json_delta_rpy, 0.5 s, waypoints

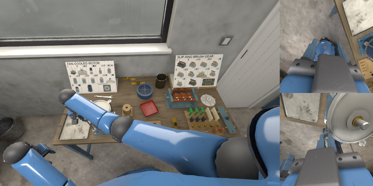R 502 242 261, 0 0 -100, 23 -97 0, 12. L 332 442 224, 13 12 -98, 67 -75 0, 58. Base. Head -13 53. Camera 102 -16 953, 59 -13 -80, -22 -98 0

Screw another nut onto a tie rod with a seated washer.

{"right": {"position": {"x": -1.8, "y": -3.7, "z": -1.5}, "rotation": {"roll": -0.2, "pitch": 0.4, "yaw": -65.6}, "grip": 0.00}, "left": {"position": {"x": 0.1, "y": 0.1, "z": -0.1}}, "base": {"forward": 0.0, "left": -0.1, "turn_left": 0.0}, "head": {"pan": 0.1, "tilt": -0.1}}
